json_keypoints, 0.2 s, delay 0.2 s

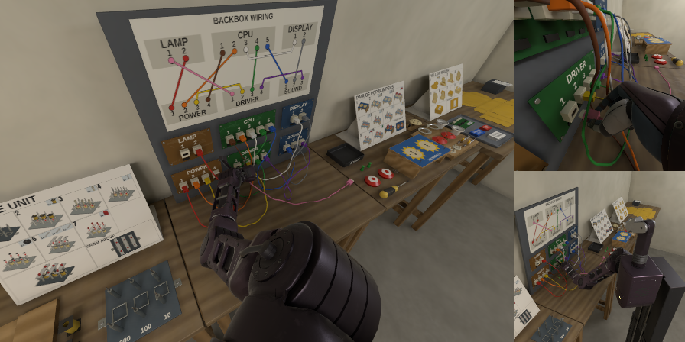R 415 -634 967, 54 -42 -73, -62 -79 -1, 7, tips 14 26 104, 13 53 105, 5 38 53, -9 36 47, -18 35 42. Base. Head -65 43. Camera 86 -79 1578, 31 -66 -68, -90 -43 0
{"arm": {"points": [349.9, -583.8, 1054.7, 422.8, -623.5, 967.0, 406.3, -644.5, 966.8], "thumb": [14.3, 26.2, 104.3], "index": [12.7, 53.3, 105.2], "middle": [5.5, 37.8, 52.7], "ring": [-8.6, 36.1, 47.1], "little": [-18.2, 34.8, 42.4]}, "base": [0.0, 0.0, 0.000], "head": [-1.131, 0.752]}

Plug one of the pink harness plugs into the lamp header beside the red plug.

{"arm": {"points": [351.9, -585.9, 1054.3, 422.8, -628.1, 966.6, 410.4, -643.8, 966.5], "thumb": [14.1, 38.0, 101.0], "index": [14.8, 41.3, 102.1], "middle": [5.5, 37.8, 51.9], "ring": [-8.8, 36.3, 47.0], "little": [-17.9, 34.8, 42.4]}, "base": [-0.1, -0.1, 0.000]}
